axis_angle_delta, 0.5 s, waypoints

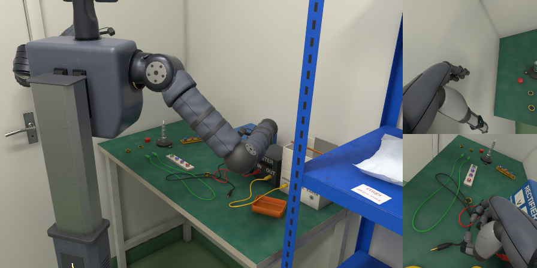R 349 -380 94, -24 19 -95, 64 77 -1, 10, tips 17 29 106, 18 64 108, 7 43 74, -10 40 66, -21 39 60. L 560 252 403, 0 0 -100, -100 0 0, 96, tips 15 12 123, 21 -106 124, 4 -106 125, -13 -107 122, -28 -104 102. Base. Camera -917 -641 785, 88 27 -39, 29 -96 0

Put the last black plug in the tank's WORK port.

right position: -1.7 -0.9 -5.1; rotation: 0.00 -0.03 1.00 35.5; gripper: 1.0; thumb: 0.0 0.0 0.0; index: 0.0 0.0 0.0; middle: 0.0 0.0 0.0; ring: 0.0 0.0 0.0; little: 0.0 0.0 0.0
left position: 0.0 0.0 0.0
base: 0.0 0.0 0.0
